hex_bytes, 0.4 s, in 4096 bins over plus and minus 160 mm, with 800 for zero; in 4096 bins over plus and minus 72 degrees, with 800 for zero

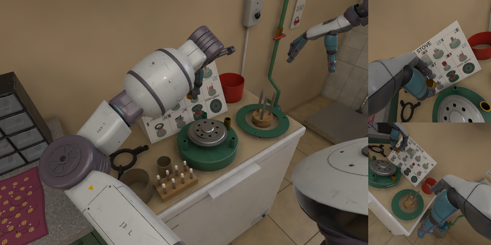R 441 398 753, 1 100 -1, -75 1 66, 119, tips 21 -14 152, 30 130 154, 6 130 155. L 2 474 715, -1 100 1, 50 1 -86, 27, tips 22 -34 153, 34 -80 155, 9 -82 155. Camera 720, -4 66 75, 100 5 0

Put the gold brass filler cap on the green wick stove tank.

800801800800800800000800800800800800800800800800B33ACFA387FC7FD7A1E68800800800800800800800800800
